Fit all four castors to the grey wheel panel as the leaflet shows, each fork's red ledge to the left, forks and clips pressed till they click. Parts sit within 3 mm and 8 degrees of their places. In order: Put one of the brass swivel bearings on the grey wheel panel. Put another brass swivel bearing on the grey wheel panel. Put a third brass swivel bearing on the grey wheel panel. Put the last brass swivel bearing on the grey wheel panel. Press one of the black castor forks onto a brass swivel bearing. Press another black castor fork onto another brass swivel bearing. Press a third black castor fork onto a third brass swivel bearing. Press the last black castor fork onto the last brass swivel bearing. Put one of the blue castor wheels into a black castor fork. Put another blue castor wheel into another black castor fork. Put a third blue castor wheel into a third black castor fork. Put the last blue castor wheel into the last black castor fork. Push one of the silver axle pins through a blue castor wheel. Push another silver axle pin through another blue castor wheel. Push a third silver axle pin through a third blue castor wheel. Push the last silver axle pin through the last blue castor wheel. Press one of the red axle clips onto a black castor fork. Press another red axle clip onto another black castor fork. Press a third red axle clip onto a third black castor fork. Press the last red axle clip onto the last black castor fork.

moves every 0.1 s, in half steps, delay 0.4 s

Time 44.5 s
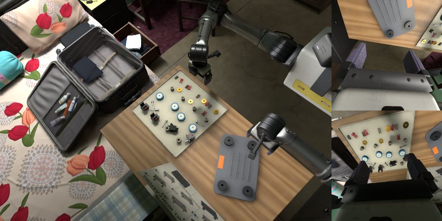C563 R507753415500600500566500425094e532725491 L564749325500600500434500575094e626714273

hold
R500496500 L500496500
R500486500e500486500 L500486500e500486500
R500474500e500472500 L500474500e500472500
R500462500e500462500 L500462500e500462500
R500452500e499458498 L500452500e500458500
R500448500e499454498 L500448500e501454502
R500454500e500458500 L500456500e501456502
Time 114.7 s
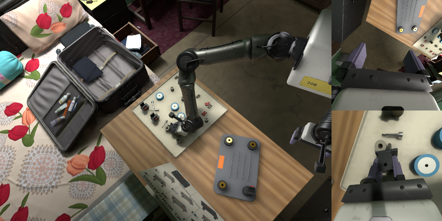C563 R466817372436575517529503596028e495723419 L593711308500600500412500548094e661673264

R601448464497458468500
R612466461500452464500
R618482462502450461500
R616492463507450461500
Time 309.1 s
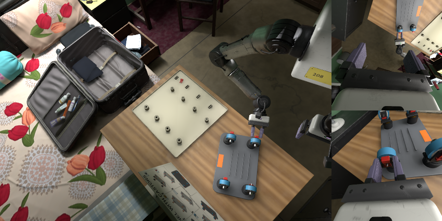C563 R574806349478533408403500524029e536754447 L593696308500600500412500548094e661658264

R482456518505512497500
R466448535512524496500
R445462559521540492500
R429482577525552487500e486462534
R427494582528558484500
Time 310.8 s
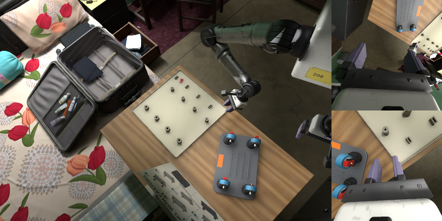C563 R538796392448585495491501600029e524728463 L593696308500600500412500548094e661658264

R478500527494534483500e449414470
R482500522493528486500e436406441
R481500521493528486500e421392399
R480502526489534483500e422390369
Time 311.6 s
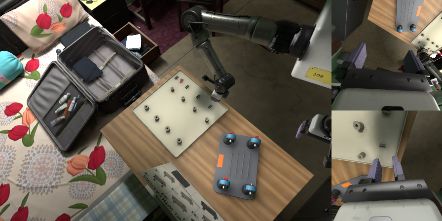C563 R525797409483598510555501584029e499687443 L593696309500600500412500548094e661658264

R468500534482542487500
R478502527484532490500
R479504524485530492500
R479504524487528493500
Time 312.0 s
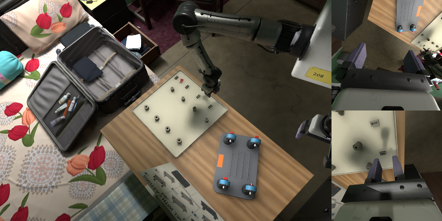C563 R519797416498600500579501561029e497675436 L593696308500600500412500548094e661658264

R481502521489522496500
R484502517490518498500
R486504516490518498500
R483502515490518498500
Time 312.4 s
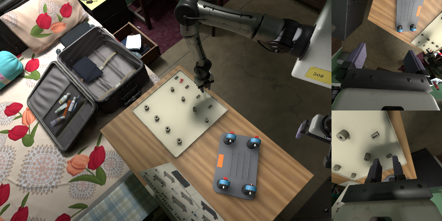C563 R512797423505599487593501537029e500672444 L593696308500600500412500548094e661658264

R483502515490516498500
R483502515493516499500
R483504515491518500500
R480506519488520499500
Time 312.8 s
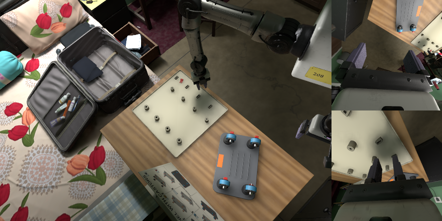C563 R508798427504598479598500522029e505672453 L593696308500600500412500548094e661658264

R478508523488522499500
R478510523489522501500
R477510521489520501500e528520533
R477510521489520501500e522522525
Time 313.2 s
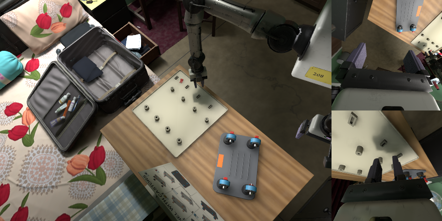C563 R504799431502596470600500507029e512676464 L593696308500600500412500548094e661658264

R479508520489518501500e520516521
R487510514492514502500
R491512509496510500500
R495510507495506498500e490506489
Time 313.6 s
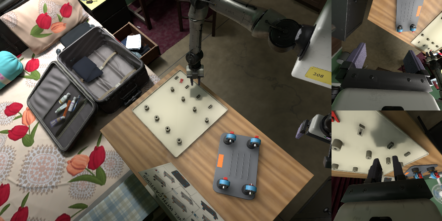C563 R500801435497593464600500493029e517679470 L593696308500600500412500548094e661658264

R492510506496506500500e471502470
R490510507496510502500e469500466
R491512509496510502500e471500465
R489512510496508502500e471506465
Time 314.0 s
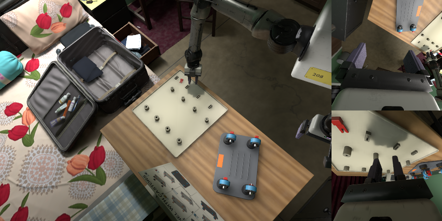C563 R497803438493591458598499481029e519683473 L593696309500600500412500548094e661658264

R488512508496508502500e476508470
R488512508496510502500e478512475
R491516509496510502500e478516471
R492522506495510503500
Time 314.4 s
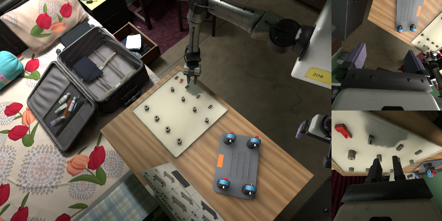C563 R495805440490589456597499476029e514684467 L593696308500600500412500548094e661658264

R495522503495510503500
R498514501
hold
hold
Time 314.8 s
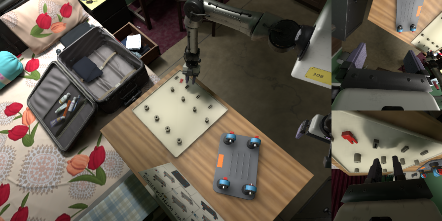C563 R492809442485587454595500469029e507688458 L593696309500600500412500548094e661658264

hold
hold
hold
R497488504
